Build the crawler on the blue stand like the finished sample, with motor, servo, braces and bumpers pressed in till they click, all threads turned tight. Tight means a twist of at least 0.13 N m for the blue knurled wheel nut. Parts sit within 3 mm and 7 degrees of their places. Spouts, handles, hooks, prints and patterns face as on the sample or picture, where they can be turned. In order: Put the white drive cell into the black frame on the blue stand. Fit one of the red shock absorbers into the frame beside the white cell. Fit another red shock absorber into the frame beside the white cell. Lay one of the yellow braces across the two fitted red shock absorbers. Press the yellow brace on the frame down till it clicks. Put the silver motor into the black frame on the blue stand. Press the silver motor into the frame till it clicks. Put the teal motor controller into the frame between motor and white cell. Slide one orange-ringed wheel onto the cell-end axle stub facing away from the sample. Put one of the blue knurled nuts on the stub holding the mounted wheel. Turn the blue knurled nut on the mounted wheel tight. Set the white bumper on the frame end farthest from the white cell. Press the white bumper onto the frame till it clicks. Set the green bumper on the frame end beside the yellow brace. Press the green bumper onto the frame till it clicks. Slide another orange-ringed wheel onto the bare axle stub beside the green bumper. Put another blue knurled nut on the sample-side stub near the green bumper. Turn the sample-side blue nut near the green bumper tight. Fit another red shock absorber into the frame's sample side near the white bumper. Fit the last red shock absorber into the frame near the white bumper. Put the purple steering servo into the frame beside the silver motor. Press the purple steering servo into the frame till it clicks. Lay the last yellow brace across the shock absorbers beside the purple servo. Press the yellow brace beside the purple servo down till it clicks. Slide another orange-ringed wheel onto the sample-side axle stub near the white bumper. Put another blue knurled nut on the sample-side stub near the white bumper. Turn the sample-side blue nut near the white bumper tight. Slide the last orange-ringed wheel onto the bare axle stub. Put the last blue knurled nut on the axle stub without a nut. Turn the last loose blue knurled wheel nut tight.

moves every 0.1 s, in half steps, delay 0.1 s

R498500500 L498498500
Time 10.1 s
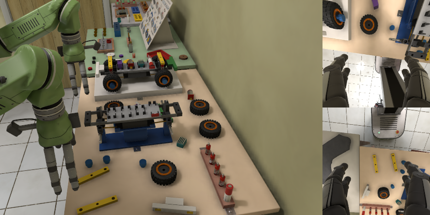C537 R443628357500600500470500596126t518426647i518574647m482574647r482426647e375586329 L428628455500600500530500404126t518574647i518426647m482426647r482574647e358586428

R498494500 L498492500
R498478500e500480500 L498480500e500482500
R498462500e500464500 L498464498e500466500
R498454500e500456500 L498454498e500456500
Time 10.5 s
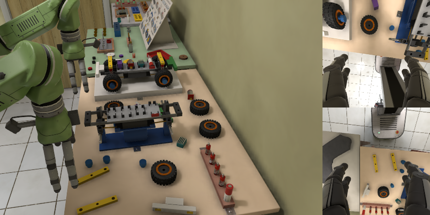C537 R444624357500600500470500596126t518426647i518574647m482574647r482426647e375582329 L428624455500600500530500404126t518574647i518426647m482426647r482574647e359582428

R498456498e500456500 L498454500e500456500
R498464498e498462500 L498464500e500462500
R498480500e500478500 L498482500e498478500
hold
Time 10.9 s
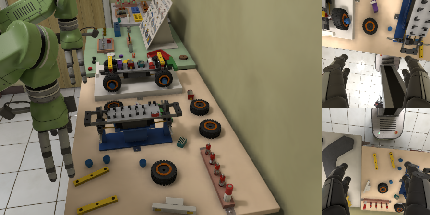C537 R443617357500600500470500596126t518426647i518574647m482574647r482426647e375575329 L428617455500600500530500404126t518574647i518426647m482426647r482574647e359574428

hold
hold
hold
R500500496498498498500t500502500i500499500m500499500r500501500 L498500504504500500500t500498500i500502500m500502500r500498500
R503502492494494497500t500507500i500493500m500493500r500507500 L495502510508498501500t500493500i500507500m500507500r500493500
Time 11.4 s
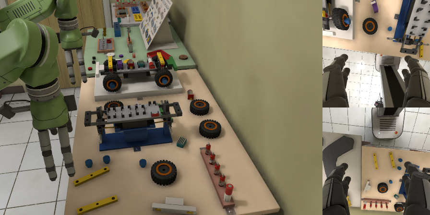C537 R444617357500600500470500595126t518426647i518574647m482574647r482426647e375575328 L428617455500600500530500404126t518574647i518426647m482426647r482574647e358574428

R509506487488488497500t500512500i500488500m500488500r500512500e506510503 L492506519516496503500t500488500i500512500m500512500r500488500e498500500
R514510483484482495500t500511500i500489500m500489500r500511500 L492510527524494506500t500489500i500511500m500511500r500489500
R522514476478476494500t500509499i500491499m500491499r500509499 L491514539532492507500t500491500i500509500m500509500r500491500
R529516470471468491500t500507502i500486502m500486502r500514502 L490512549540492505500i500504500m500504500r500496500
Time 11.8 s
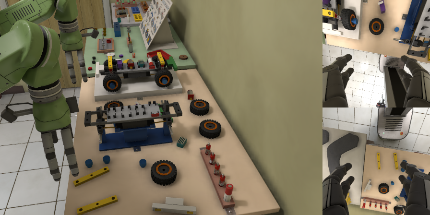C537 R446618353503600491461510591107t518438647i518562647m482562647r482438647e377576329 L426619460496599514533514406107t518562647i518438647m482438647r482562647e358575427

R537514467465460491500t500495500i500500499m500500499r500500499 L493508558548492504500t500501501i500506501m500506501r500494501
R545510464459454490500t500498500i500501500m500501500r500500499 L499502562556496501500t500486502i500529500m500529500r500471500
R555504463453446490500t500500499i500504499m500504499r500496499 L506500565562502497500t500501500i500501500m500501500r500499500
R563500463447438489500t500507501i500490501m500490501r500510501 L517496562567510494500t500493500i500508500m500508500r500492500
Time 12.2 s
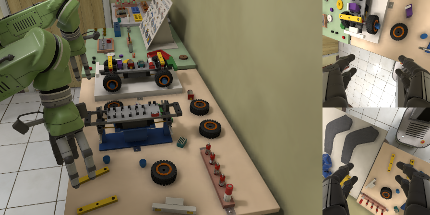C537 R456621345516593467437535569104t518438647i518558647m482558647r482443647e380577330 L426620474493588548536547419084t518554649i518454648m482454648r482546648e356580426

R571498466438430493500t500523500i500466498m500466498r500534499 L535488553569522490500t500506498i500485499m500485499r500515499
R577492471430422494500t500501500i500501500m500501500r500499500 L552478543567534486500
R588476486426420494500i500510499m500510499 L572468526562544483500
R598458501426420492500t500488499 L585460510556552485500i500496499m500496499r500504499
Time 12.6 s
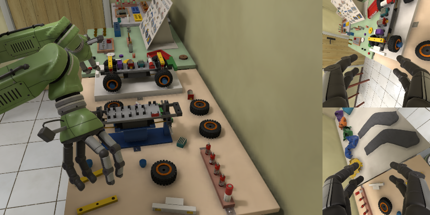C537 R473620338544570444418556506076t518451648i518543648m482543648r482457648e381580331 L435616486511555583529578444097t518557647i518444647m482444647r482556647e351587425

R603442515425422489500 L591462496549556490500
R602434525425426489500e504502502 L589468488544558498500
R596436532423430489500 L580486485541556510500
R587442534420434491500 L567504488541552518500
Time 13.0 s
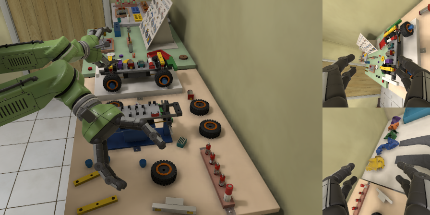C537 R496606342578536448437543436099t518442647i518557647m482557647r482443647e383581332 L455608485546525585514593465100t518558647i518442647m482442647r482558647e349590425

R577450535416440491500 L556518497542548526500
R571452534416444491500 L550522504543544532500
R561460534416448493500 L545522516545538536500
R553466533414450492500 L540520526547534538500
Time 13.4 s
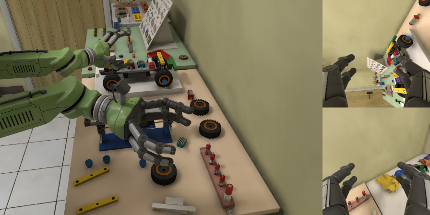C537 R513595350596507473473494404100t518442647i518558647m482557647r482443647e385582333 L468611485569513572487599495100t518558647i518442647m482442647r482558647e351592425

R543476532412452492500 L537516533549532540500
R536484529412454492500 L537510537549532540500
R526494526412456494500 L537502537551532539500
R516504525412456496500 L535498533549532536500
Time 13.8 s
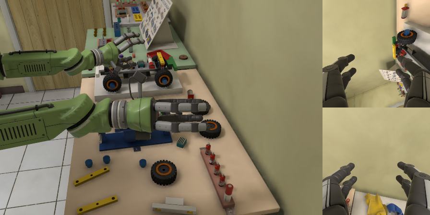C537 R523591359599496511505430429100t518442647i518558647m482558647r482443647e387584333 L479615492582511556461583540100t518558647i518442647m482442647r482558647e358590428

R506516527412456498500 L536494525547536534500
R498526526412454498500 L537490513545540534500
R486536525414452500500 L537488493541544532500
R476544526415448503500e510506499 L535490473535548533500e534446529
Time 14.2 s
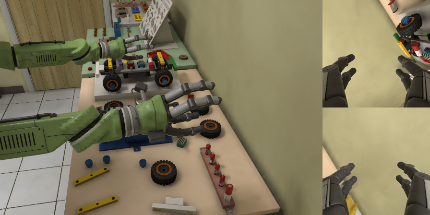C537 R523596365592509538517403481100t518442647i518558647m482558647r482443647e389587332 L486613495591515539460557571100t518558647i518442647m482442647r482558647e365583433

R465550527415444505500 L530492450529554535500
R456552526417442507500 L522496430525558536500
R444556523417438511500e516494499 L504508408518560544500e519462512
R434550518419434511500 L489512395512558549500e516476505
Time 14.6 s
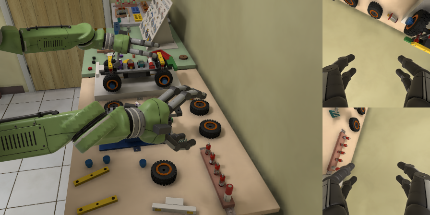C537 R515608372571542556514413547100t518442647i518558647m482558647r482443647e394586332 L492613482594534507482531593100t518558647i518442647m482442647r482558647e370573437

R427540512423430513500e522490502 L465518393509554557500e512490499
R421530505425430513500 L443518395509550563500e514498495
R424518497431432514500 L426514411510540567500e513498493
R431504490438436515500e523480508 L416504432514532566500e515494493
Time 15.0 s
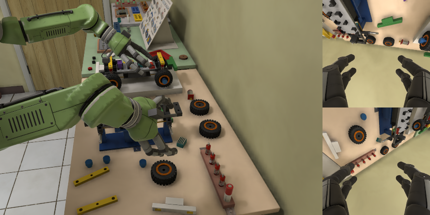C537 R499617374539578549485453587100t518442647i518558647m482558647r482443647e400583334 L483618460569570480507522597100t518558647i518442647m482442647r482558647e372572436

R437494484445442513500 L414496454517522560500e515496493
R445488481451450512500 L418488473519514554500e515500493
R456480480459456510500e513482509 L427480488520510544500e515496493
R462480481465462509500 L436478496521506538500e513496493
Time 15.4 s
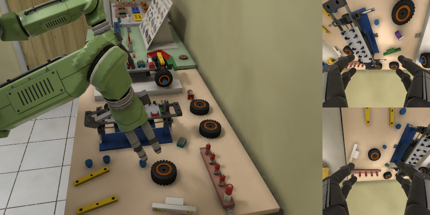C537 R486617369517595526452485586100t518442647i518558647m482558647r482443647e403579336 L464618452532593484513512598100t518558647i518442647m482442647r482558647e373571434

R471478483471470508500e509488509 L448478501519502530500e510496495
R479482486479478506500 L462476503516502522500e510496497
R485488493486486505500 L474484502511502515500e508500499
R490490495492492501500 L484490501507500509500e508500499
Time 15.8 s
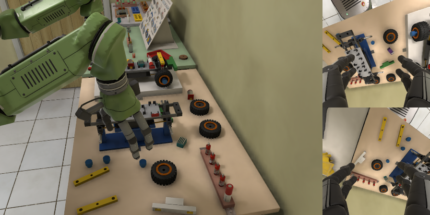C537 R480613365509599510435498576100t518442647i518558647m482558647r482443647e405576338 L454613453513599497514502599100t518558647i518442647m482442647r482558647e374571433

R494496497496496502500 L492496499e506500501
L496498498500500502500
hold
hold
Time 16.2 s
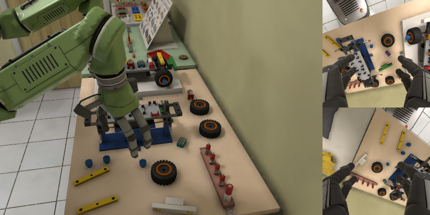C537 R480613364508599507433500574100t518442647i518558647m482558647r482443647e405575338 L452613454510599499514500599100t518558647i518442647m482442647r482558647e375571432

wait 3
R496498500 L496498498
hold
R496498498
hold
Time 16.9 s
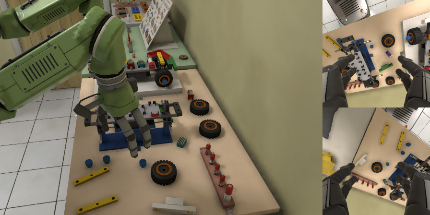C537 R479613364508599507433500575100t518442647i518558647m482558647r482443647e405575338 L452613453510599498514500599100t518558647i518442647m482442647r482558647e375571432

hold
R498498500 L498498500
B507503496
B518507490
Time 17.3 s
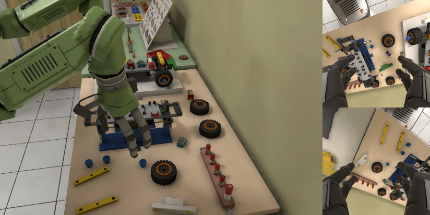C537 R480612364508599507434500575100t518442647i518558647m482558647r482443647e405575339 L453612453510599498514500599100t518558647i518442647m482442647r482558647e376571433

B531511484
B540514480
B547517476
B548517475
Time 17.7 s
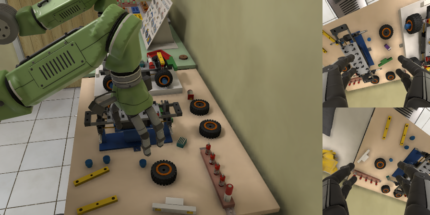C537 R492612367508599507438500578100t518442647i518558647m482558647r482443647e417575345 L471612457510599498520500598100t518558647i518442647m482442647r482558647e393571441

B545516476
B538514480
B529510485
B516506491
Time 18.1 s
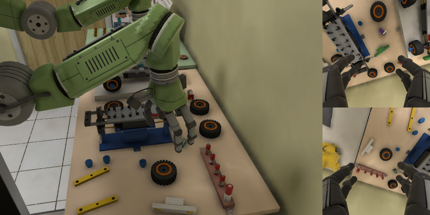C537 R508613369508599506443500582100t518442647i518558647m482558647r482443647e429575352 L492613461510599497526501597100t518558647i518442647m482442647r482558647e410571449

hold
hold
hold
hold
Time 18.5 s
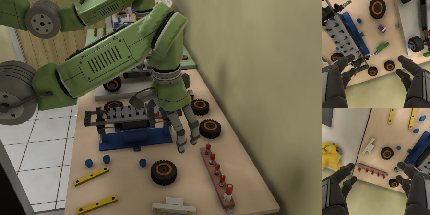C537 R506612368509599506443500582100t518442647i518558647m482558647r482443647e430575352 L491612460510599497526500596100t518558647i518442647m482442647r482558647e412571449

hold
hold
hold
hold
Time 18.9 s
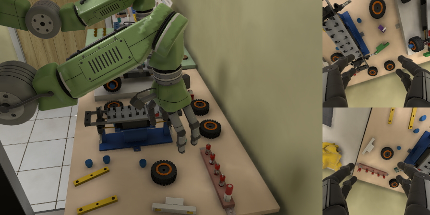C537 R508613369508599506443500582100t518442647i518558647m482558647r482443647e430575352 L493613461510599497526500596100t518558647i518442647m482442647r482558647e412571449

hold
hold
R506508497t500504500i500498500m500498500r500502500
R521524494t500510500i500493500m500493500r500507500
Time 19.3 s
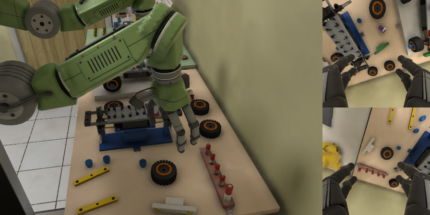C537 R508613368509599506443500582099t518442647i518557647m482557647r482443647e431576352 L492612460510599497526500596100t518558647i518442647m482442647r482558647e412571449

R539544487t500513500i500488500m500488500r500511500
R550560484500504498500i500488500m500488500r500511500
R548560482503528494500i500488500m500488500r500511500
R537552485507554491500t500503500i500488500m500488500r500512500
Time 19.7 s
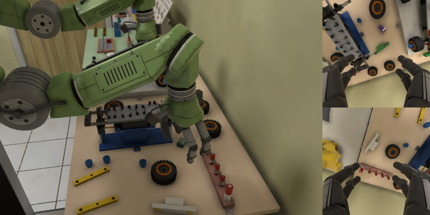C537 R518625366509599506450499587074t518455647i518545647m482545647r482454647e437580352 L492613460510599497526500596100t518558647i518442647m482442647r482558647e412571449

R525536488511572489500t500503500i500488500m500488500r500512500
R515522491513580487500t500506500i500488500m500488500r500512500
R510516495517584485500t500507500i500488500m500488500r500512500
R510516497519584486500t500511500i500488500m500488500r500512500
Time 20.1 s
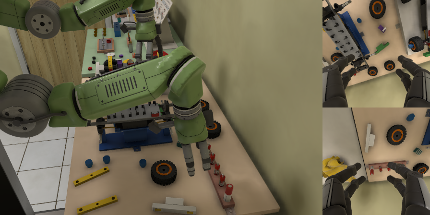C537 R522631364521597507503492600055t518460647i518531647m482531647r482468647e433583351 L492613460510599497526500596100t518558647i518442647m482442647r482558647e412571449

R510516497523584488500t500512500i500489500m500489500r500511500
R510516497525582488500t500512500i500495500m500495500r500506500
R508516495527580488500t500509500i500499500m500499500r500502500
R508516495531578489500t500509498i500486496m500486496r500514496
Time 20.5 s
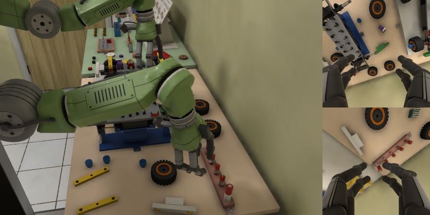C537 R525634363534594507558473577032t518474647i518522647m482522647r482477647e428585350 L492613460510599497526500596100t518558647i518442647m482442647r482558647e412571449

R508516495533578489500t500502500i500498500m500498500r500502500
R508516497535578489500t500505498i500493498m500493498r500507498
R508516497537576489500t500501501i500505502m500505502r500495502
R508516497541574488500i500504501m500504501r500496501
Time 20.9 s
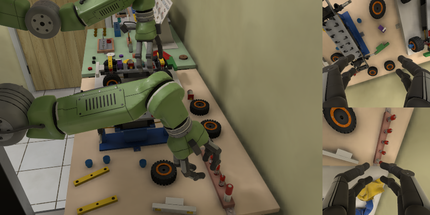C537 R528638362545589508585454525021t518480646i518516645m482516645r482484645e423587350 L492613460510599497526500596100t518558647i518442647m482442647r482558647e412571449

R508516497543574488500t500500501
R508516495545572490500
R508516497547570490500
R508518497549570490500
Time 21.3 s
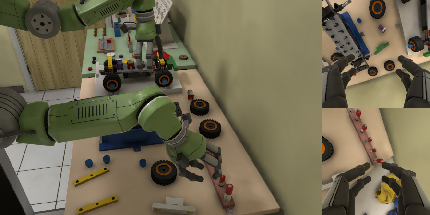C537 R531642361556582509578450463025t518479647i518520647m482520647r482479647e419589349 L492613460510599497526500596100t518558647i518442647m482442647r482558647e412571449

R508516497551568488500
R508518497553566489500
R508518497555564491500
R510520497557560491500
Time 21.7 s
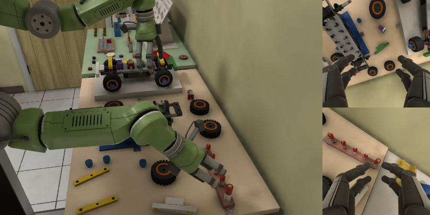C537 R533645361566574509545470415025t518479647i518520647m482520647r482479647e415591349 L492613460510599497526500596100t518558647i518442647m482442647r482558647e412571449

R512522497551552490500
R512524497541540492500
R510522499527526494500
R508518499514514497500
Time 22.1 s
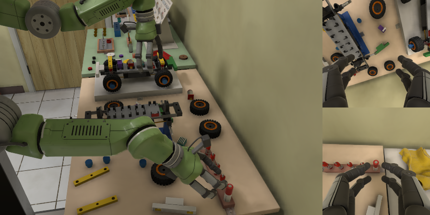C537 R537650360573568509515497401025t518479647i518520647m482520647r482479647e415592349 L492613460510599497526500596100t518558647i518442647m482442647r482558647e412571449

R504508500506506499500
R500504500
hold
hold
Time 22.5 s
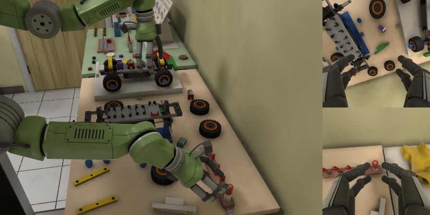C537 R537652360574567509512500401025t518479647i518520647m482520647r482479647e416593349 L492613460510599497526500596100t518558647i518442647m482442647r482558647e412571449

hold
R500504500
R504510502500498500500
R512522503500496498500
R516532503502494496500
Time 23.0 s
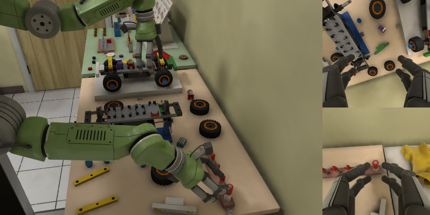C537 R539654361574567510514500401025t518479647i518520647m482520647r482479647e418593349 L492613460510599497526500596100t518558647i518442647m482442647r482558647e412571449

R516538503
R516536503500498498500
R512526503
R506516501t500503500i500497500m500497500r500503500
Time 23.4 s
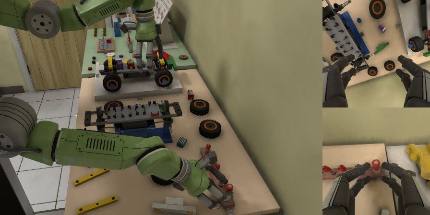C537 R542662362574566512516501401025t518479647i518520647m482520647r482479647e423594349 L492613460510599497526500596100t518558647i518442647m482442647r482558647e412571449

R502506500t500505500i500495500m500495500r500505500
R496504500t500505500i500495500m500495500r500505500
R498500500t500505500i500495500m500495500r500505500
Rt500503500i500499500m500495500r500505500
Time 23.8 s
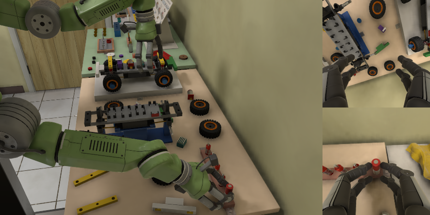C537 R543663362575566512516500401017t518484647i518517647m482516647r482484647e424594349 L492613460510599497526500596100t518558647i518442647m482442647r482558647e412571449

Rt500500499m500495500r500505500
Rt500500499m500495500r500505500
Rm500495500r500505500
Rm500495500r500505500
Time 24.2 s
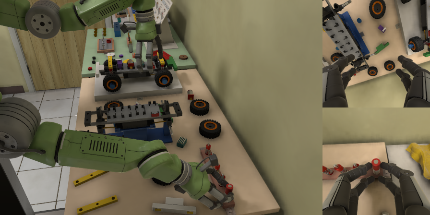C537 R543664362575566512516500401017t518484646i518517647m482510647r482490647e424594349 L492613460510599497526500596100t518558647i518442647m482442647r482558647e412571449

Rm500495500r500505500
Rt500505499i500491497m500492497r500508497
R498496500t500518492i500473487m500476486r500524486
R498484500t500528484i500460474m500463472r500537472
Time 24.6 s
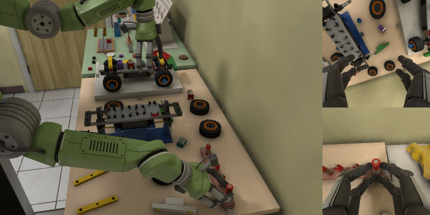C537 R543663362574566512516500401014t518485646i518515646m482506646r482494646e424594349 L492613460510599497526500596100t518558647i518442647m482442647r482558647e412571449

R498468502498498500500t500531481i500457470m500460468r500540468
R495450506490488501500t500531481
R493436509480476502500i500457471
R489438511468458503500t500530482
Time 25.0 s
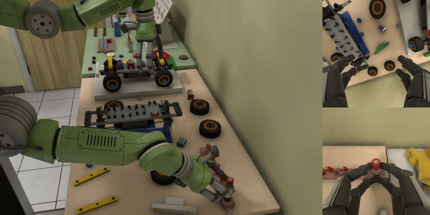C537 R542654363573567514524493403012t518486645i518514646m482504645r482495645e422593349 L492613460510599497526500596100t518558647i518442647m482442647r482558647e412571449

R487446515457444504500
R488456517452436502500
R488464517452432500500
R488470517454428500500e518496500
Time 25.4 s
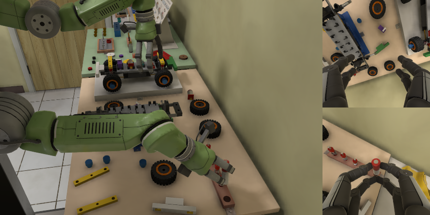C537 R540645366564574521563465430012t518486645i518514646m482504645r482495645e423590349 L492613460510599497526500596100t518558647i518442647m482442647r482558647e412571449

R486474517456426498500e520496500
R484476519458426496500e520494500
R484476519462424495500e522492500
R484478521464424493500e524496500 Le502498500
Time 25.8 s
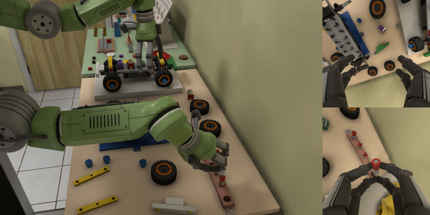C537 R536640370552580529585449486012t518486645i518514646m482504645r482495645e426589349 L492613460510599497526500596100t518558647i518442647m482442647r482558647e412571449

R484480523467422491500
R484482523469420489500
R484484523473420488500
R482486523475420484500
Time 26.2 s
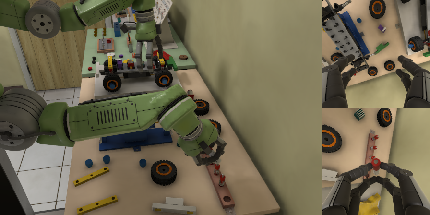C537 R533636375540584537571446545012t518486645i518514646m482504645r482495645e431588349 L492613460510599497526500596100t518558647i518442647m482442647r482558647e412571449

R482488524477420482500
R482488524481420482500
R482488524484420480500
R482490524486420479500
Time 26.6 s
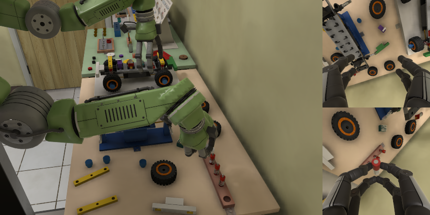C537 R529634381528585544525449582012t518486645i518514646m482504645r482495645e435587349 L492613460510599497526500596100t518558647i518442647m482442647r482558647e412571449

R482492524490418477500
R482492524492418475500
R482492524494420471500
R480494526498420472500
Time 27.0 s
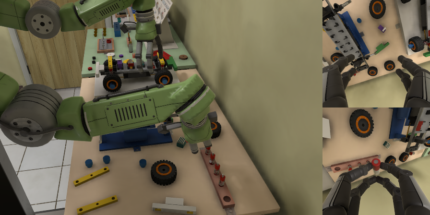C537 R525633387515584552464456582012t518486645i518514646m482504645r482495645e439587350 L492613460510599497526500596100t518558647i518442647m482442647r482558647e412571449

R480494526501420470500
R480494524505422468500
R480496524507422466500
R479496528509424465500
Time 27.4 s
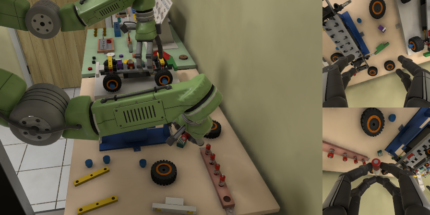C537 R521632392502581558417469546012t518486645i518514646m482504645r482495645e443587350 L492613460510599497526500596100t518558647i518442647m482442647r482558647e412571449

R477494532513426465500
R472492540515428465500
R464492549515434465500
R446490572512454475500
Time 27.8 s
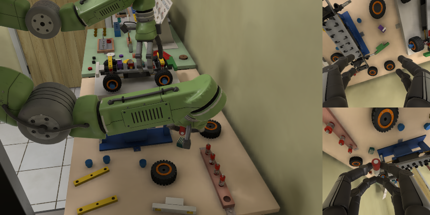C537 R515631401490576564401491494012t518486645i518514646m482504645r482495645e445587352 L492613460510599497526500596100t518558647i518442647m482442647r482558647e412571449

R429490594507474485500
R420490605
R423496604502498498500
R439504581
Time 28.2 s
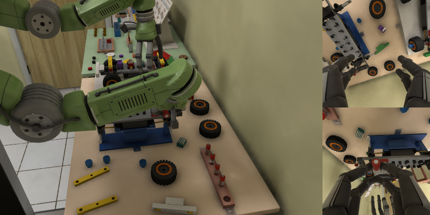C537 R500629422487575565402499482012t518486645i518514646m482504645r482495645e435591357 L492613460510599497526500596100t518558647i518442647m482442647r482558647e412571449

R459510555
R479512528
R491510511
R496506502
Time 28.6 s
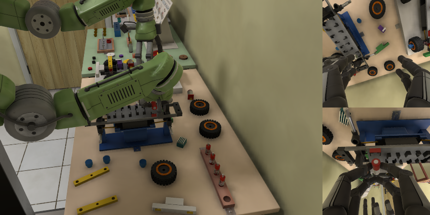C537 R494632430487575565402499482012t518486645i518514646m482504645r482495645e431592359 L492613460510599497526500596100t518558647i518442647m482442647r482558647e412571449

hold
hold
hold
hold
